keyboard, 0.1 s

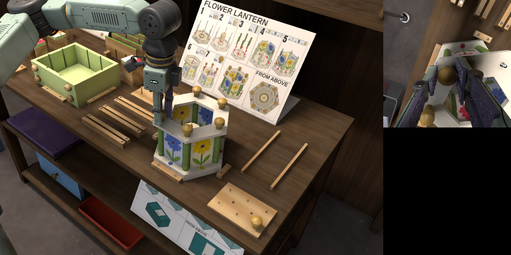R -53 538 691, -1 100 0, 26 0 97, 28. Camera 701, 3 64 77, 100 -4 0

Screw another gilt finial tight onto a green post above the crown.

> z11
